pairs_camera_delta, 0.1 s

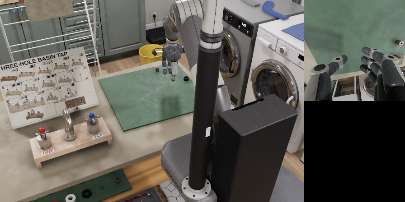R 103 -143 1719, 2 77 64, -16 -63 76, 40, tips 0 -33 176, 30 31 178, 0 30 178, -30 30 178. Base. Camera 1054, -2 -79 -61

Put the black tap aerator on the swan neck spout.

position x=+36 y=-11 z=+38 rotation rx=-0.8 ry=-4.6 rz=-3.8 grip=+1 thumb thumb_x=+0 thumb_y=+0 thumb_z=+0 index index_x=+0 index_y=+0 index_z=+0 middle middle_x=+0 middle_y=+0 middle_z=+0 ring ring_x=+0 ring_y=+1 ring_z=+1 | base forward=+0 left=+0 turn_left=+0.0
